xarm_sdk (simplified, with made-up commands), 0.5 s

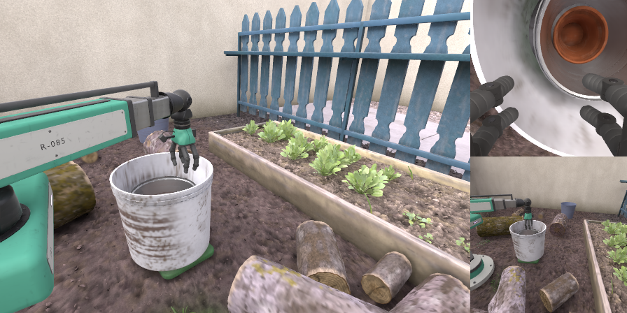R 556 340 444, -1 1 -100, -12 99 2, 66, tips 18 -41 147, 18 41 147, -18 41 147, -18 -41 146. Camera 222 -512 849, 51 77 -38, 84 -55 1
arm.set_servo_cartesian([555.8, 340.2, 443.8, 179.1, -0.2, -173.1])
arm.set_gripper_position(445)
arm.move_thumb(18.3, -41.0, 146.5)
arm.move_index(18.4, 41.1, 146.8)
arm.move_middle(-18.4, 41.1, 146.8)
arm.move_ring(-18.4, -40.8, 146.5)

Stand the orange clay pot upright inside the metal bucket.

arm.set_servo_cartesian([610.6, 240.0, 443.8, 179.3, -0.3, -183.9])
arm.set_gripper_position(444)
arm.move_thumb(18.3, -41.1, 146.9)
arm.move_index(18.4, 40.7, 146.8)
arm.move_middle(-18.4, 40.6, 146.8)
arm.move_ring(-18.4, -40.7, 146.6)
